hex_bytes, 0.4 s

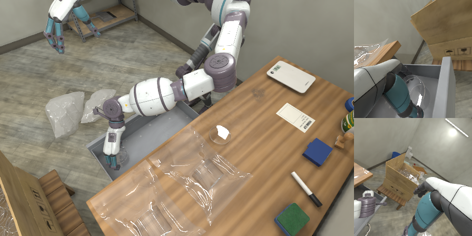R -352 402 631, 0 100 0, -75 0 -67, 119, tips 21 -14 152, 30 130 154, 6 130 155. L -277 843 387, 0 100 0, 6 0 100, 86, tips 22 -4 153, 30 -111 155, 6 -111 154. Camera 1544, 1 81 58, 100 -1 0

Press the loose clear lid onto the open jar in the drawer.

8008008008008008000008008008008008008008008008007FF8017DB8008008001FA7FF85A8008007978007FF796800
